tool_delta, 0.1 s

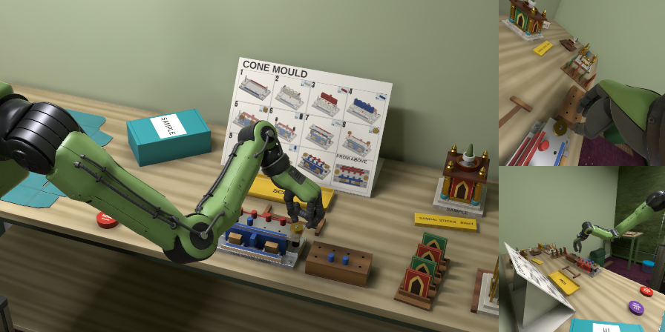R 127 1060 1303, 1 100 -8, 93 -4 -38, 20, tips 15 30 124, 23 65 125, 7 65 125, -10 40 66. Base. Camera 1180, 0 57 82, 100 -1 0

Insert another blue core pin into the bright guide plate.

R496537507501500516499t500500500i500500500m500500499r500500500 B500500500
